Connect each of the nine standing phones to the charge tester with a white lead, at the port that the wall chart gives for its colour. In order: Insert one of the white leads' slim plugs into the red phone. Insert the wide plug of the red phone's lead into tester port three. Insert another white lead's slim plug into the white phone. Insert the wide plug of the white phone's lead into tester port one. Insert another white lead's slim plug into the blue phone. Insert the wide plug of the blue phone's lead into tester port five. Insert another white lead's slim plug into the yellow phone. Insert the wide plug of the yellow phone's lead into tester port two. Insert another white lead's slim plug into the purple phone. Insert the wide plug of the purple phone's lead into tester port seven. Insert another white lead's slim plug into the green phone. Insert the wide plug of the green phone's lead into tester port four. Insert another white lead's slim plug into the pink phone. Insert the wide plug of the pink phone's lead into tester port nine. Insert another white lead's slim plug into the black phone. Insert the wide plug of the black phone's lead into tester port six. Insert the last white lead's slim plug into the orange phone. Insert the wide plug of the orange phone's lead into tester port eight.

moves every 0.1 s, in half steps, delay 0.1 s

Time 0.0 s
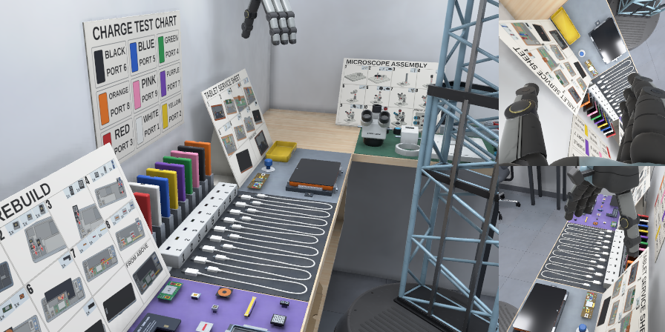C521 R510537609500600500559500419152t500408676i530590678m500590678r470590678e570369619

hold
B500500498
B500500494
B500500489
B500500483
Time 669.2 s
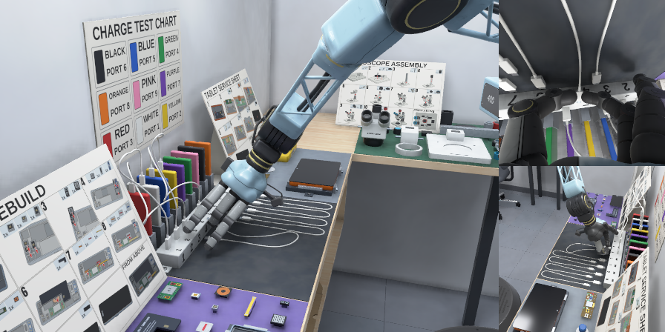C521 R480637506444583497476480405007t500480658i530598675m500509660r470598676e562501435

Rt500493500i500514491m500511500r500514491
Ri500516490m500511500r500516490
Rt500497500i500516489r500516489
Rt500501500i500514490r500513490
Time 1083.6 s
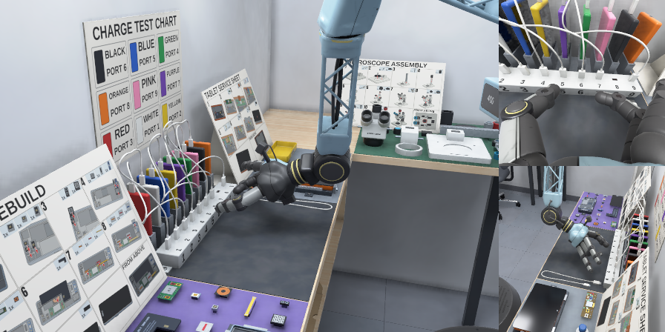C521 R490628523416547529530495595059t500449676i530625657m500531661r470625657e552485468

Rt500511484m500495499
Rt500511489
Rt500509494
Rt500507499
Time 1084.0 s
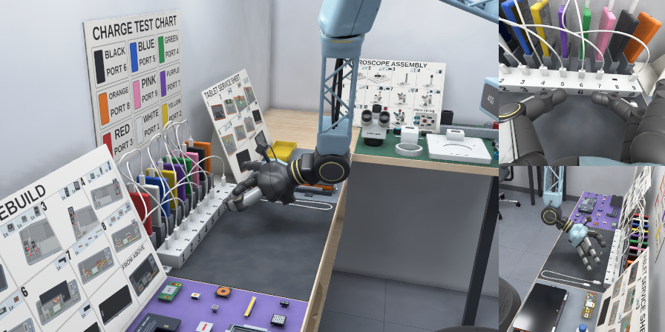C521 R490628523416547529530495595037t500464659i530625657m500524660r470625657e552485468

Rt500506500
Rt500505501
Rt500503500i500499501m500499499
Rt500504499i500496504m500494498r500497502
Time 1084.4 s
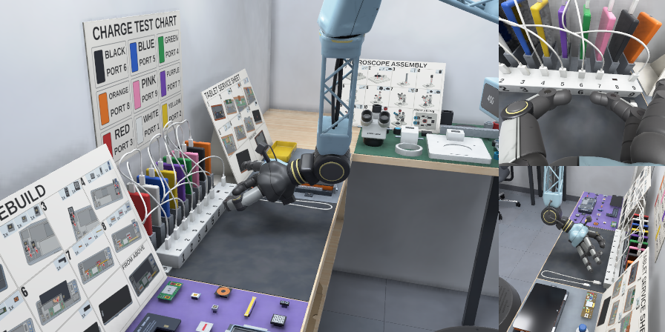C521 R490628523416547529530495595029t500471658i530625657m500524660r470625657e552485468

Rt500502500i500499500m500499500r500499500
Rt500501500i500499500m500498500
Rt500501500i500502498m500503501r500502498
R503498501502492496500t500501500m500502501
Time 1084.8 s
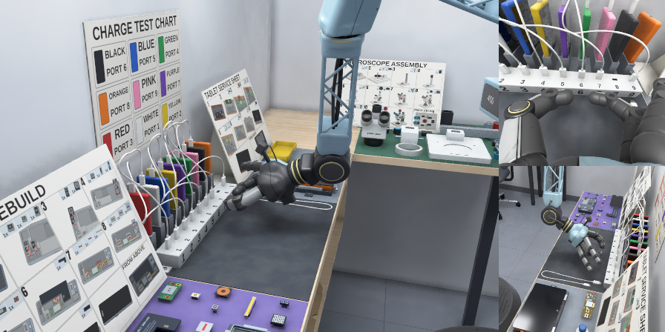C521 R490628523416547529530495595024t500474658i530622659m500521659r470623658e552485468

R507494501507478489500
R511492503510468485500
R511490503511464482500
R510492501511462482500e503476526
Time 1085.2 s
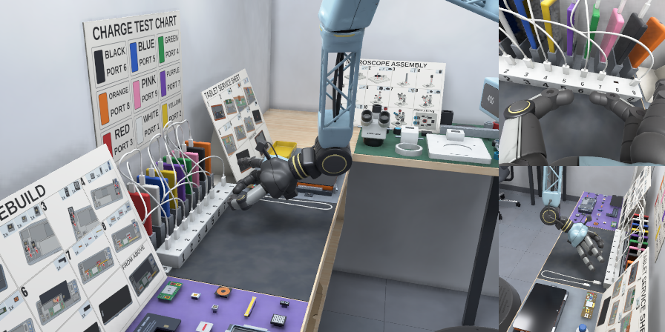C521 R491627523416551520517489598025t500475658i530625657m500523660r470625657e552483471

R511492503512462484500
R511492503513464486500
R509492504514464488500
R509492504514464488500e503484517
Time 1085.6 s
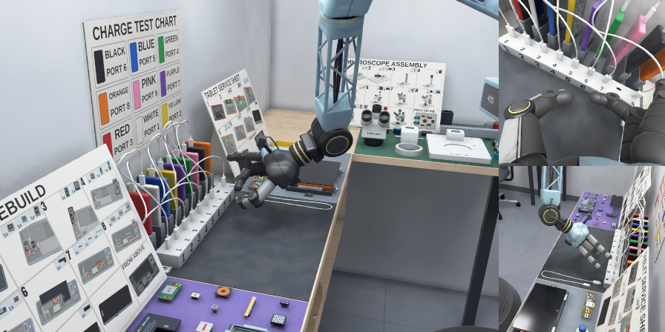C521 R493626522420559503488479597025t500475658i530625657m500523660r470625657e553478476

R507492505515462487500e502488512
R507492505516462488500
R508494507516464491500
R508494509517464493500
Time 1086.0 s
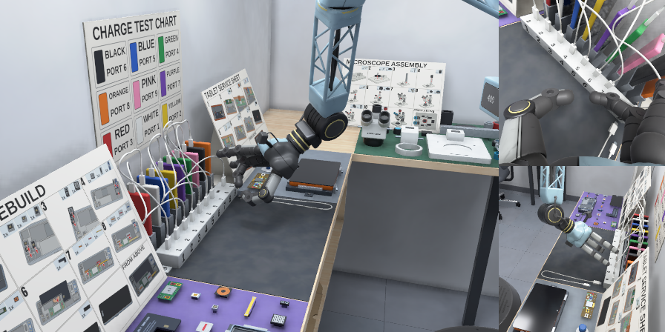C521 R495624523426567489460470587025t500475658i530625657m500523660r470625657e554475478

R507494508517464493500
R507494508518464495500e500502500
R505496509518464495500e499506494
R505496509519464496500e498506497
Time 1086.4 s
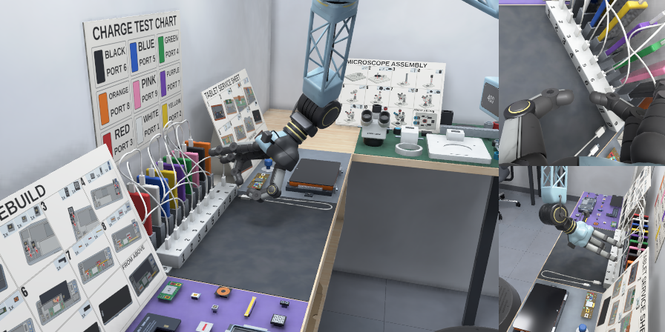C521 R497623524434572479438462568025t500475658i530625657m500523660r470625657e554475480

R507496512517464497500e496506498
R507498512518464499500
R504498511518464499500
R503498514519464501500
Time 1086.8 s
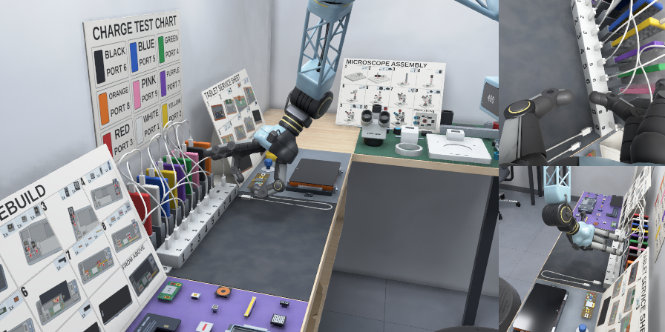C521 R498622526442576473421455543025t500475658i530625657m500523660r470625657e553477479

R504498516519464501500
R505500518520466503500e495518491
R504502516520466503500e495522487
R504502519521466504500e494522490
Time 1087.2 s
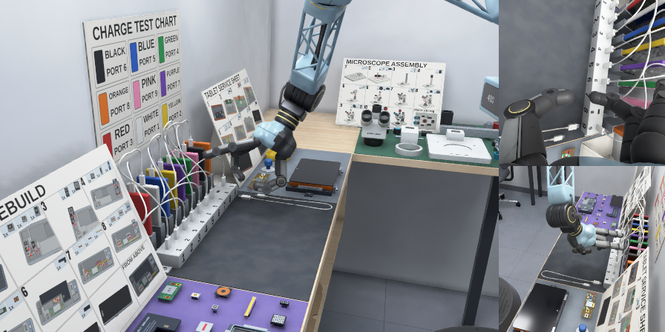C521 R500622530449580469414450514025t500475658i530625657m500523660r470625657e552479478

R501502522520466507500e493522495
R504504523520466507500
R503508526522466506500
R500508525522468506500
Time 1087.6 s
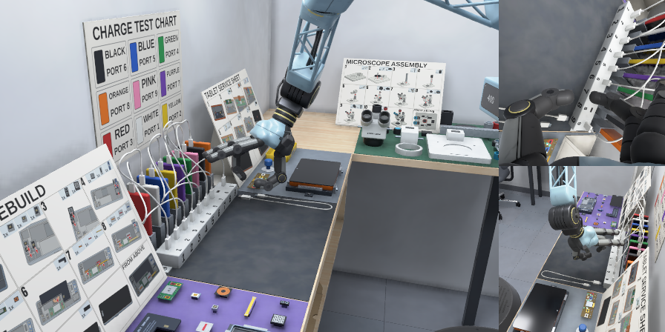C521 R500623534453583469417447483025t500475658i530625657m500523660r470625657e551484476

R500508528523468508500
R501510530523468508500e492530491
R501510530525468507500e493532488
R499514531525470504500e494532485
